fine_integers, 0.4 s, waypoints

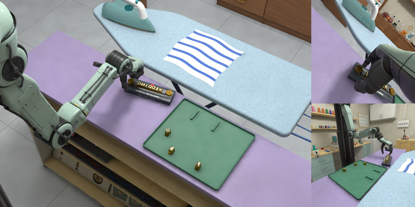R 558 278 70, 0 0 -100, 78 62 0, 34, tips 20 20 149, 20 93 150, 8 52 90, -13 48 80. Camera 43 -875 1408, 31 57 -76, 87 -49 -1
55839,27765,6963,13685,28262,13,3423,1957,1952,14887,1971,9338,15015,828,5231,8983,-1327,4817,7972

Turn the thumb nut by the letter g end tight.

53788,25864,5621,13690,28254,6,3389,1907,1918,14887,1995,9279,15015,826,5231,8993,-1328,4890,7949
